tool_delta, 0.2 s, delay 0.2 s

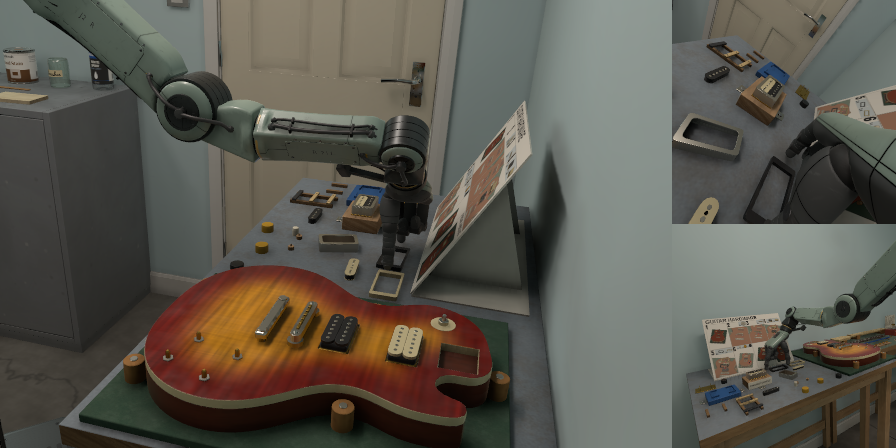R 134 472 1018, -1 100 0, 30 0 95, 67, tips 19 -3 149, 19 115 150, 8 52 90, -14 49 80. Base. Camera 498, 2 39 92, 100 -5 0

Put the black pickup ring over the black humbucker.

R500503505500500500499t500500500i500500500m500500499r500500499 B500500500
